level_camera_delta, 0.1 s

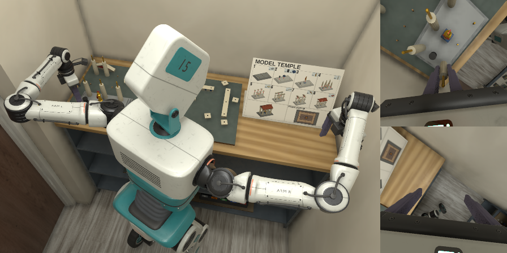R 548 911 606, 9 100 2, 26 0 -97, 128. L -522 1054 977, 0 100 0, 56 0 -83, 22. Base. Camera 2030, 1 79 61, 100 -2 0

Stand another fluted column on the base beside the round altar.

R500500500 L499503501500500500491 B500500500
